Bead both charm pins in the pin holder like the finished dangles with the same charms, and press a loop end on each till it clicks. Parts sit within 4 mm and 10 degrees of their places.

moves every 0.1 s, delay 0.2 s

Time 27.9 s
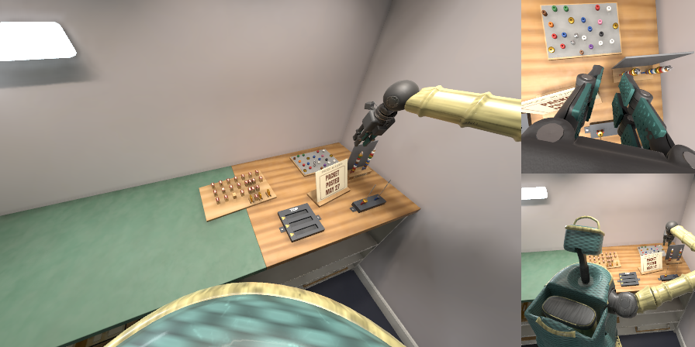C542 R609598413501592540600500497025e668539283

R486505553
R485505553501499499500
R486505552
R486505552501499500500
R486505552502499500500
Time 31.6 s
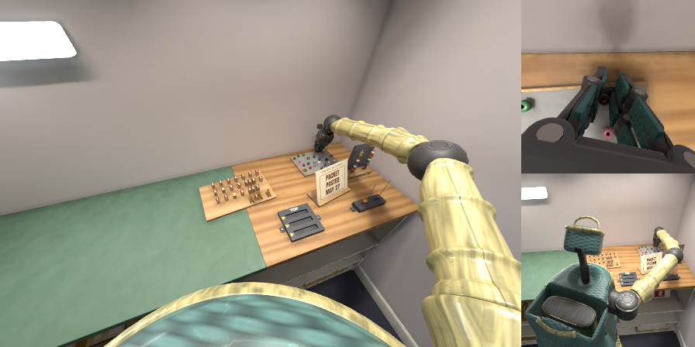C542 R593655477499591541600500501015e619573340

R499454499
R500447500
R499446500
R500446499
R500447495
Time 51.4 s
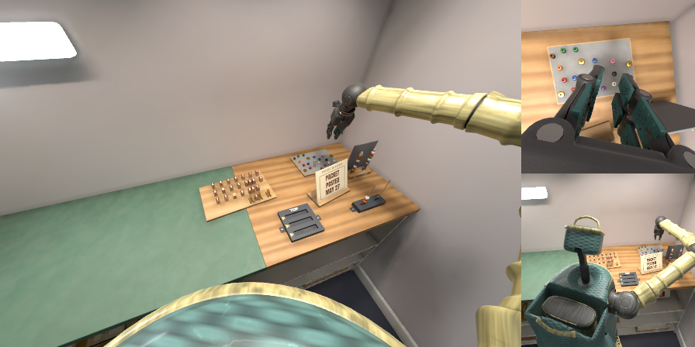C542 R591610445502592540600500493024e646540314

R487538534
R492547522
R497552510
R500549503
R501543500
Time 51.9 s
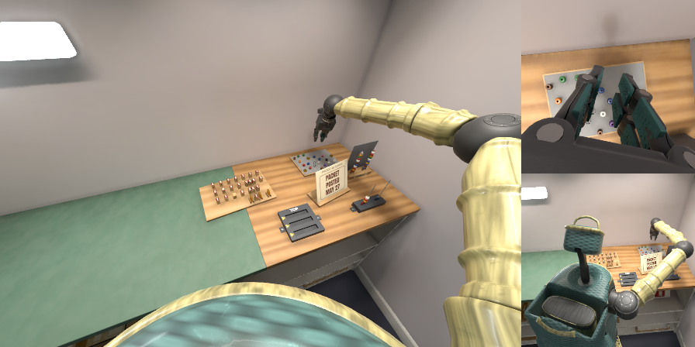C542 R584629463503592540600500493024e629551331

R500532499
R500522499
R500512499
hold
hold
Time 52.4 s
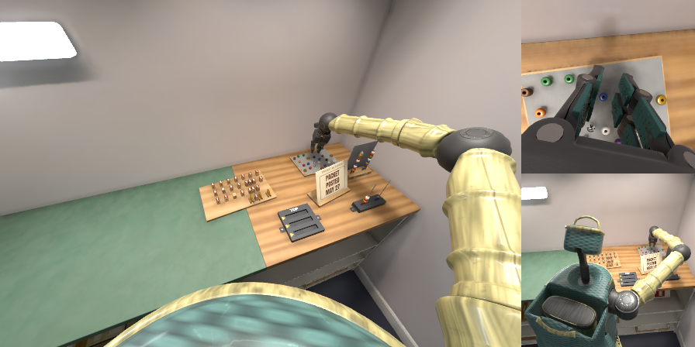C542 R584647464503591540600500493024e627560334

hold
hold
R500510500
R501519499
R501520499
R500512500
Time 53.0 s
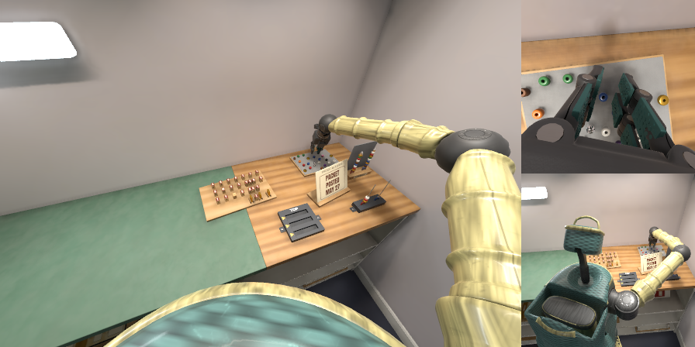C542 R584649464503591540600500493024e627562335

R499506500
hold
hold
R500500500500500500488
hold
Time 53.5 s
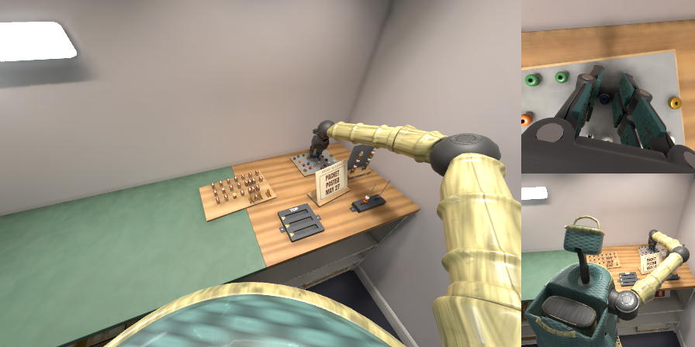C542 R584655464503591540600500493024e627565335

hold
hold
R500498499
R500488500
R500476500e504493497
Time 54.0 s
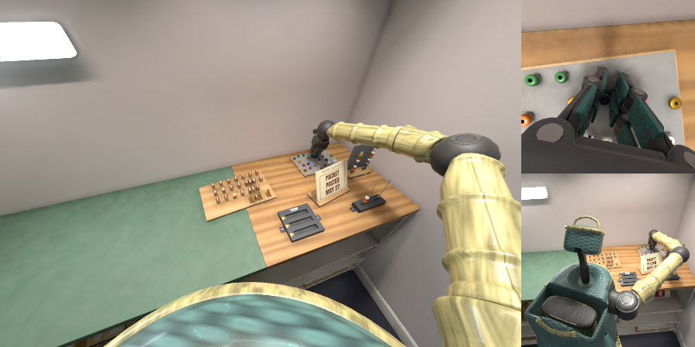C542 R584655464503591540600500493015e627565335

R499462500e505484494
R499452499e505478493
R500445497
R503447491
R508451481
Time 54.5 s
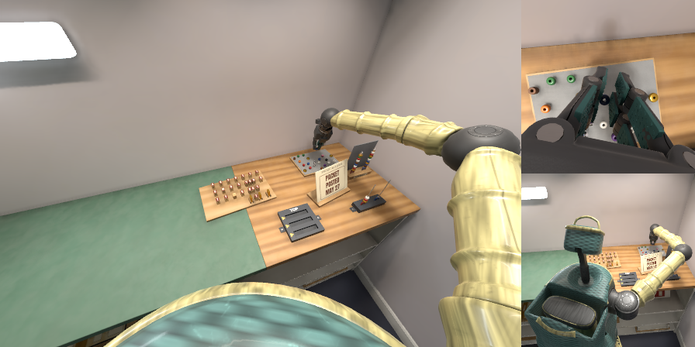C542 R585637463503591541600500493015e629558333

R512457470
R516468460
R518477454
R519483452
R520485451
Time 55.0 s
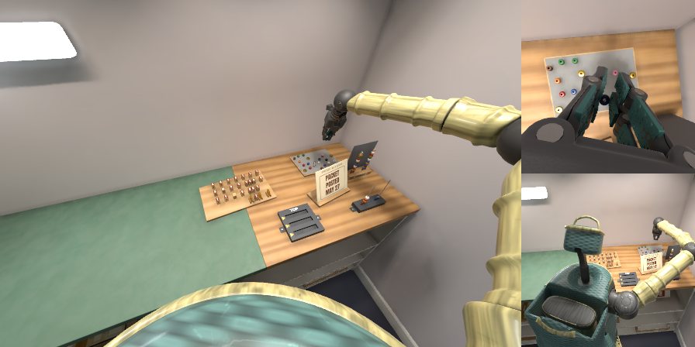C542 R591615449503591541600500493015e640544321

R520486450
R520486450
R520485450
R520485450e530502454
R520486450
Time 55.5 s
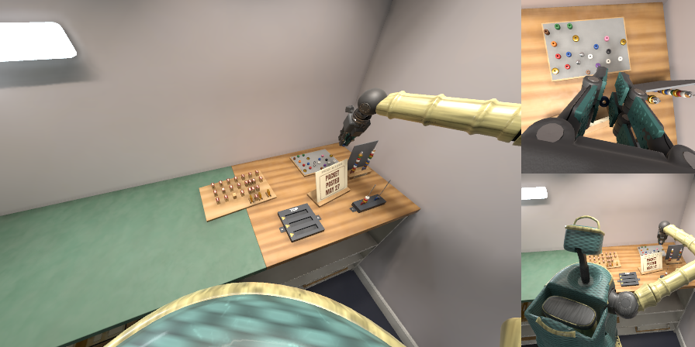C542 R601606422503591541600500493014e658539298

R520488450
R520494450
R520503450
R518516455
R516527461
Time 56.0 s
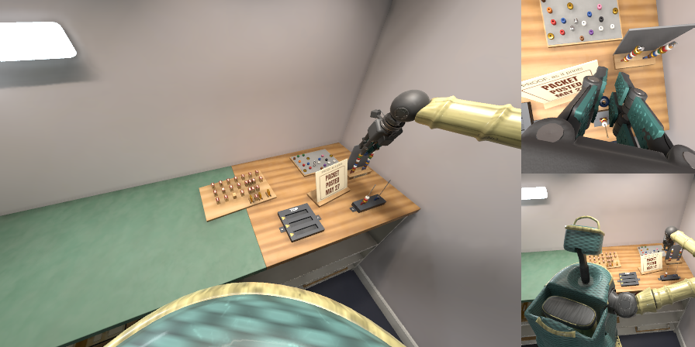C542 R612601395503591541600500493014e673541273

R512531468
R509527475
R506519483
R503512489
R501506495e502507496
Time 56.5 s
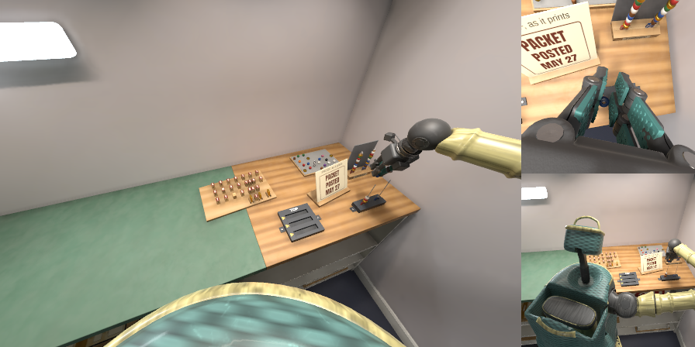C542 R619614377503591541600500493014e681551254

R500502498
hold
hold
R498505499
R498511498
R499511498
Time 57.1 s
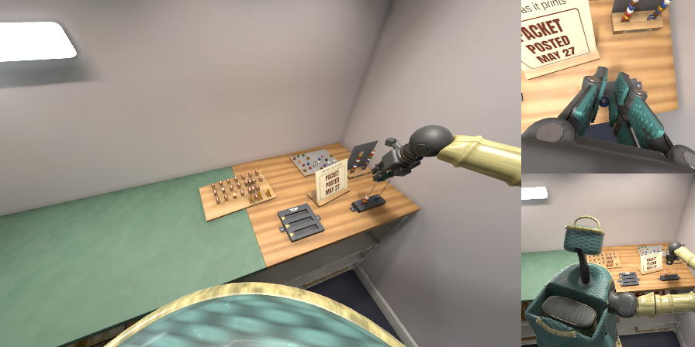C542 R620616375503591541600500493014e682554251

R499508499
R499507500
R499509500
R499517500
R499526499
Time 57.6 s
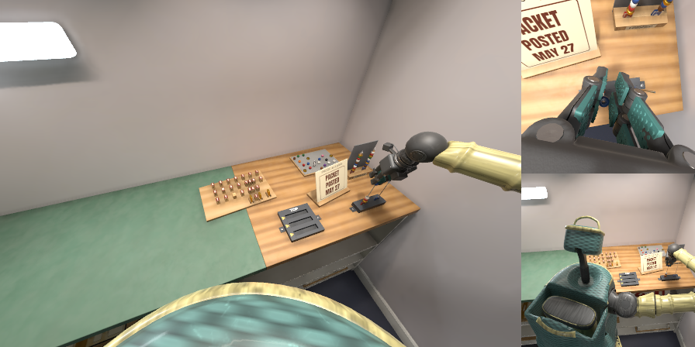C542 R620621375503591541600500493014e683555251

R499530499
R499529500
R499523500
R499517499
R500508499
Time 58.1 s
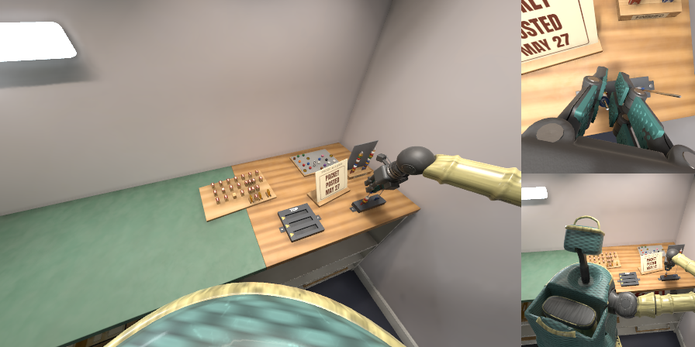C542 R619634375503591540600500493014e682558253

hold
hold
hold
R499499500500500500508
hold
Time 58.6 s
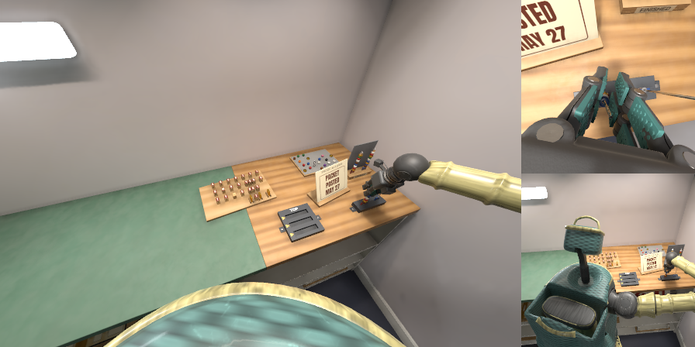C542 R620639374503591541600500493014e683559254

hold
hold
R499494500
R499484500
R499470500e501497494
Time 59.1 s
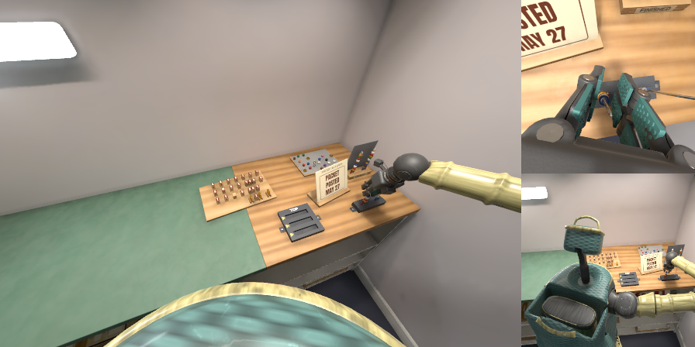C542 R619639374503591541600500493022e683559254

R499458500
R498454503500501500500
R496457508500502500500
R492464517500506500500
R487470529500512500500
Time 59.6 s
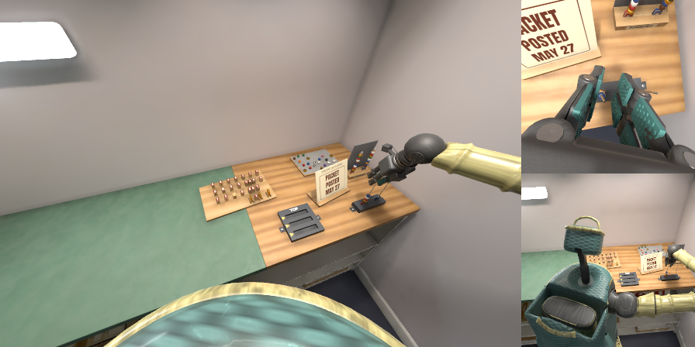C542 R619622375503591541600500492022e682555251

R482475539499516500500
R479482545499517499500e475474555
R477489547500517499500
R477497547501517500500
R477502547501517500500
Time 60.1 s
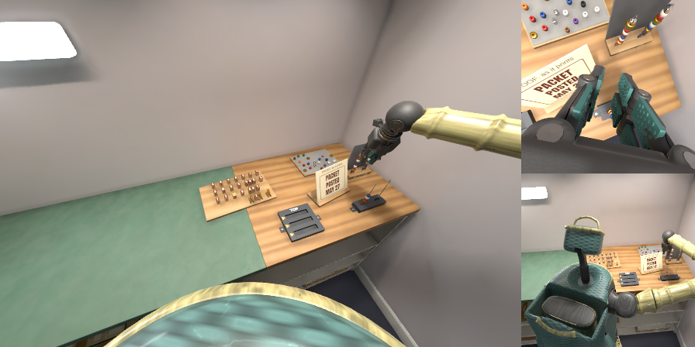C542 R611606394513592538595500468022e674542271

R477505547501517499500
R476506548501517499500
R477507548501518500500e458498552
R479512544501517500500e460505548
R482520537500516500500
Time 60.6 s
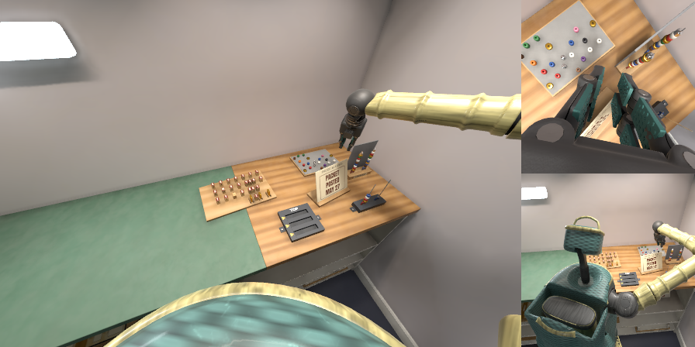C542 R600607417523592533582500442022e654534301

R487531528501512499500
R491543519
R495550511501501500500
R499553504
R501549500
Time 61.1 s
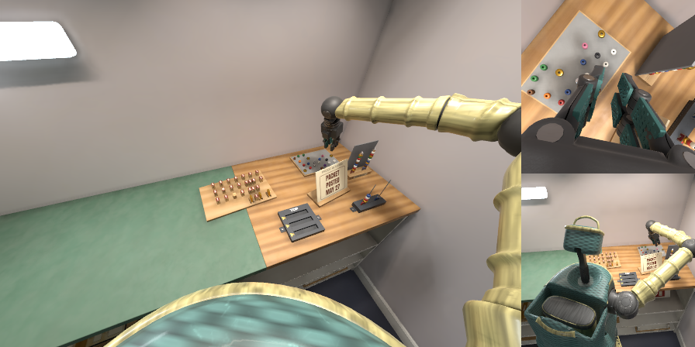C542 R591623436531591526565499424022e637539322

R500541499
R499530499e500518505
R499522499
R500512500
R500505499
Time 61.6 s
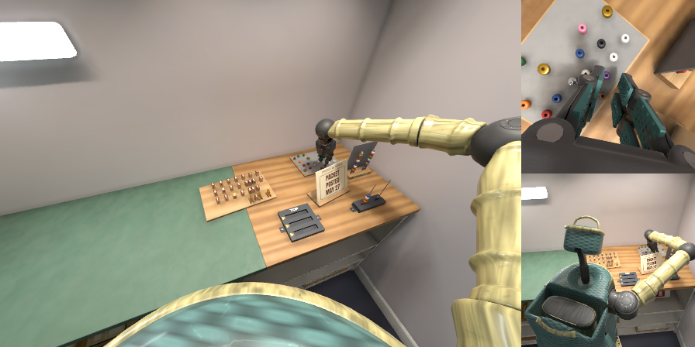C542 R591645436531591526565500424022e635550327

hold
hold
hold
R499509500
R499517500
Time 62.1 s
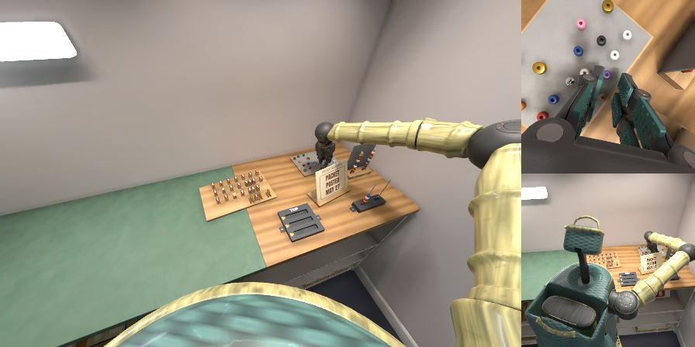C542 R591648436531591527565500424022e635552327

R499518500
R500512500
R500506499
hold
R500500500
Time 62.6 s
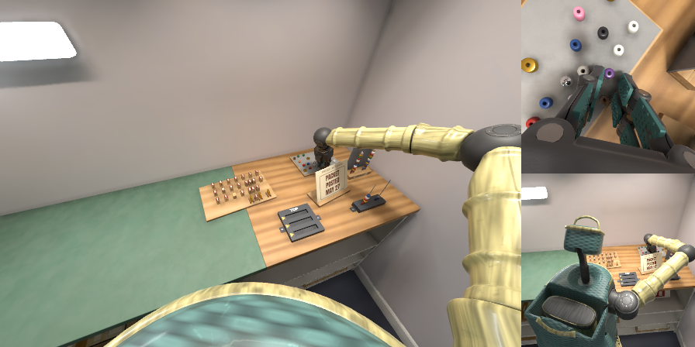C542 R591655436531591526565500424022e634555328

hold
hold
hold
R499499500500500500489
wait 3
R500494500
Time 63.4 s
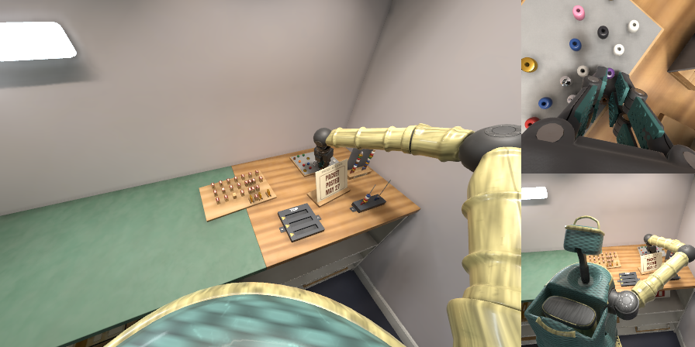C542 R591655436531591527565500424013e634556329

R500483500
R499469500500499500500
R499456500500496500500
R499447500500494500500e508478488
R499445500500494500500
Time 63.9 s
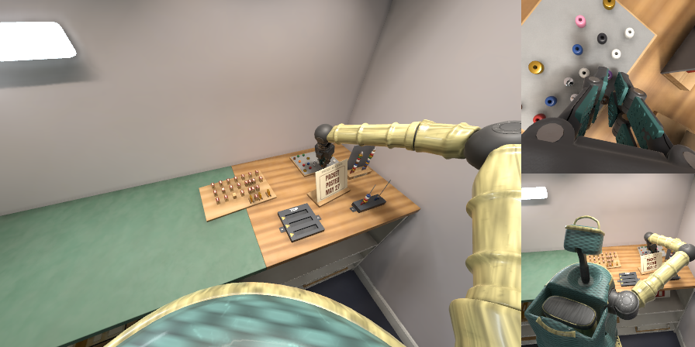C542 R591648436530591527566500425013e635552327

R501445497500493500500
R503446492500492500500
R508452482499491500500
R515464470499488500500
R520477461500485500500
